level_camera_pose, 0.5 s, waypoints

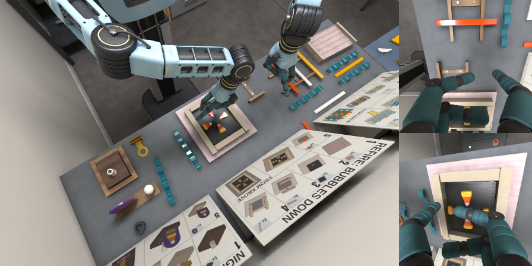R 55 649 314, -22 97 -14, 83 26 49, 25, tips 19 -50 132, 19 -9 116, -19 -21 85, -19 -92 115. L 257 598 419, 0 100 0, 52 0 -85, 31, tips 18 53 131, 19 6 119, -19 21 85, -19 92 115. Base. Camera 739, -1 95 31, 100 1 0
R514662328478597486583526549025t500500500i500500500m500500500r500500500 L564649355500600500552500415031t500500500i500500500m500500500r500500500 B500500500

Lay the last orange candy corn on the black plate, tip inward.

R491647308487599492585515550028t500498499i500501501m500500501r500500501 L564649355501600500552499415030t500499500r500499500
